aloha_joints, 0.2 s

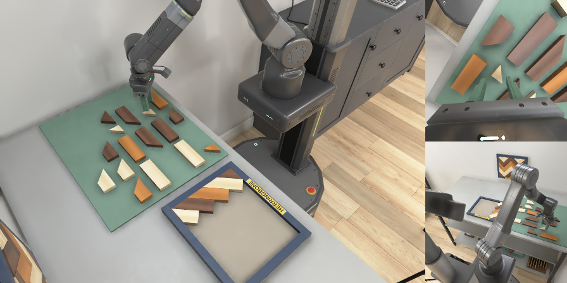R joints 21 46 88 0 46 -156, 502 -240 62, 0 1 -100, 71 70 0, 44. Torso joints 460. Base. Camera 889 605 855, -42 -52 -74, -78 63 0
[0.370, 0.807, 1.537, 0.008, 0.799, -2.728, 0.40, 0.460, 0.000, 0.000, 0.000]

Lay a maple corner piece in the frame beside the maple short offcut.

[0.365, 0.810, 1.540, -0.004, 0.793, -2.745, 0.40, 0.460, 0.000, 0.000, 0.000]
